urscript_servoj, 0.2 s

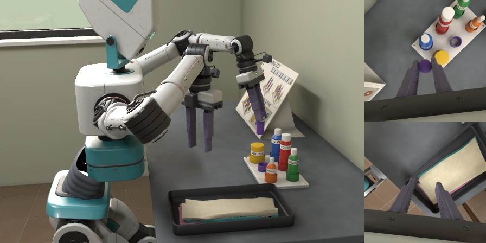R joints 136 71 -100 128 -57 107 20, 292 -288 182, 0 0 -100, 64 -77 0, 48. L joints 115 13 -100 75 -73 77 24, 556 -4 162, 24 -18 -95, -61 -80 0, 27. Torso joints 215. Base. Camera 105 -1471 654, 11 94 -32, 99 -12 -2
servoj([2.3721, 1.2327, -1.7478, 2.2264, -0.9977, 1.8608, 0.3571]) # right
rq_move(160) # right
servoj([2.0053, 0.2312, -1.7395, 1.3061, -1.2706, 1.3410, 0.4106]) # left
rq_move(201) # left
set_torso([0.215])
set_base([0.000, 0.000, 0.0000])

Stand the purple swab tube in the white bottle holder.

servoj([2.3720, 1.2341, -1.7480, 2.2263, -0.9980, 1.8603, 0.3560]) # right
servoj([1.9915, 0.1003, -1.7140, 1.2211, -1.2699, 1.3354, 0.4021]) # left
rq_move(211) # left
set_base([0.000, 0.000, -0.0002])
